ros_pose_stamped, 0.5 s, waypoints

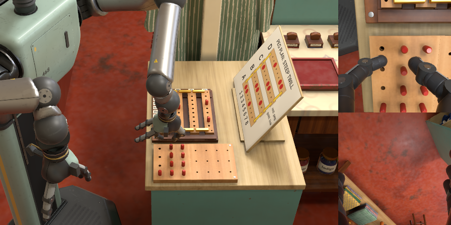R 421 -383 282, 0 0 -100, 0 100 0, 126, tips 0 -75 145, 23 74 147, 0 74 147, -23 74 147. L 469 106 67, -13 26 -96, 92 39 -2, 26, tips 0 27 145, 23 -102 129, 0 -17 146, -23 -99 132. Base. Camera 1007 -999 1300, -32 67 -67, 90 44 1
right_pose: {position: {x: 0.4209, y: -0.3831, z: 0.2816}, orientation: {x: 0.000, y: -1.000, z: -0.001, w: 0.002}}
right_gripper: {position: 0.1261}
right_thumb: {thumb_x: 0.0000, thumb_y: -0.0754, thumb_z: 0.1451}
right_index: {index_x: 0.0230, index_y: 0.0737, index_z: 0.1467}
right_middle: {middle_x: 0.0000, middle_y: 0.0737, middle_z: 0.1467}
right_ring: {ring_x: -0.0230, ring_y: 0.0737, ring_z: 0.1467}
left_pose: {position: {x: 0.4694, y: 0.1056, z: 0.0669}, orientation: {x: -0.549, y: -0.823, z: -0.071, w: 0.128}}
left_gripper: {position: 0.0261}
left_thumb: {thumb_x: 0.0000, thumb_y: 0.0267, thumb_z: 0.1446}
left_index: {index_x: 0.0230, index_y: -0.1024, index_z: 0.1293}
left_middle: {middle_x: 0.0000, middle_y: -0.0171, middle_z: 0.1461}
left_ring: {ring_x: -0.0230, ring_y: -0.0991, ring_z: 0.1323}
base: {forward: 0.0000, left: 0.0000, turn_left: 0.000}

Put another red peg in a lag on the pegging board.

right_pose: {position: {x: 0.4210, y: -0.3829, z: 0.2816}, orientation: {x: -0.001, y: -1.000, z: 0.001, w: 0.001}}
right_thumb: {thumb_x: 0.0000, thumb_y: -0.0753, thumb_z: 0.1451}
right_index: {index_x: 0.0230, index_y: 0.0736, index_z: 0.1468}
right_middle: {middle_x: 0.0000, middle_y: 0.0736, middle_z: 0.1468}
right_ring: {ring_x: -0.0230, ring_y: 0.0736, ring_z: 0.1468}
left_pose: {position: {x: 0.4820, y: 0.0562, z: 0.0655}, orientation: {x: -0.537, y: -0.840, z: -0.031, w: 0.075}}
left_gripper: {position: 0.0221}
left_thumb: {thumb_x: 0.0000, thumb_y: 0.0230, thumb_z: 0.1452}
left_index: {index_x: 0.0230, index_y: -0.1030, index_z: 0.1291}
left_middle: {middle_x: 0.0000, middle_y: -0.0187, middle_z: 0.1466}
left_ring: {ring_x: -0.0230, ring_y: -0.1025, ring_z: 0.1291}
base: {forward: 0.0001, left: -0.0001, turn_left: 0.000}
